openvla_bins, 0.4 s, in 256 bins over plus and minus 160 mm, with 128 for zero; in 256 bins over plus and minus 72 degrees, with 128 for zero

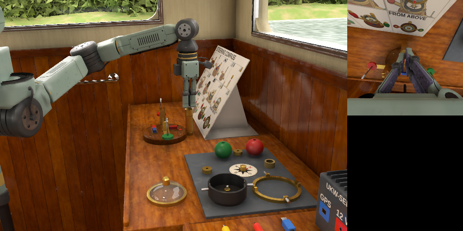R 52 -46 1163, 3 95 31, 24 30 -92, 3. Base. Camera 1266, -4 -95 -32

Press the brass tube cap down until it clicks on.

128 130 129 128 128 128 1 128 128 128
